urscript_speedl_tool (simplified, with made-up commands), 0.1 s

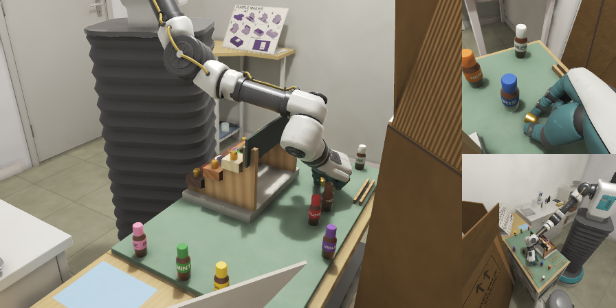R 233 486 854, -6 89 46, 99 1 12, 5, tips 17 29 126, 16 55 126, 7 44 67, -9 40 59, -21 40 54. Base. Camera 513, 0 43 90, 100 0 0

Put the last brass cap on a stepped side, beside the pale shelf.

speedl(in_tool([0.006, 0.000, -0.009, 0.00, 0.00, 0.00]), a=5)
rq_move(255)
set_thumb([0.000, 0.000, 0.000])
set_index([0.000, 0.000, 0.000])
set_middle([0.000, 0.000, -0.016])
set_ring([0.000, 0.000, 0.000])
set_little([-0.002, 0.006, -0.011])
set_base([0.000, 0.000, 0.00])
